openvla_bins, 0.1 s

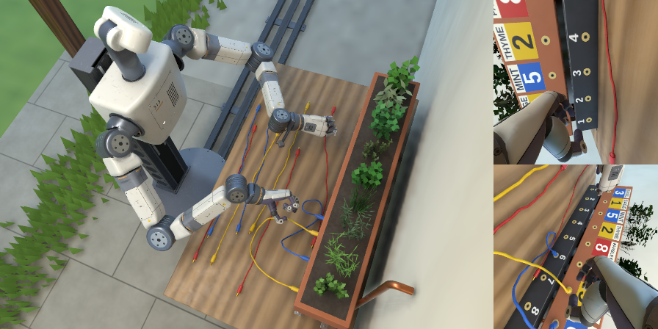R 150 175 1297, 56 82 15, 75 -57 32, 16, tips 17 25 106, 17 68 108, 6 44 74, -10 40 66, -21 39 59. L 321 -158 1521, 67 -32 67, -72 -50 48, 15, tips 17 -26 106, 17 -68 108, 6 -43 74, -10 -40 66, -21 -39 60. Base. Camera 1422, -10 -42 -90

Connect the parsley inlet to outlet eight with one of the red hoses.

130 118 133 136 131 133 43 128 128 128 128 128 128 128 128 128 128 128 128 128 128 128 133 114 137 125 116 120 40 128 128 128 128 128 128 128 128 128 128 128 128 128 128 128 128 128 128
